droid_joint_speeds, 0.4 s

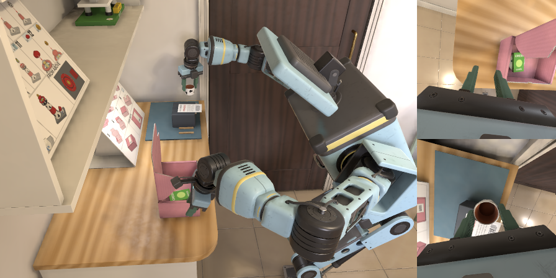R joints 138 64 -97 68 84 -94 66, 573 -580 155, 8 -16 -98, -90 -44 0, 51. L joints 142 47 -105 105 -88 64 -123, 583 193 137, 33 -21 -92, -7 -98 20, 35. Torso joints 303. Base. Camera 572 924 915, -5 -81 -58, -100 6 0

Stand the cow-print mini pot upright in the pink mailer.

[0.06, -0.15, -0.07, 0.69, 0.12, 0.03, 0.41, 0.56, 0.00, 0.00, 0.00, 0.00, 0.00, 0.00, 0.00, 0.68, -0.001, 0.000, 0.000, 0.000]
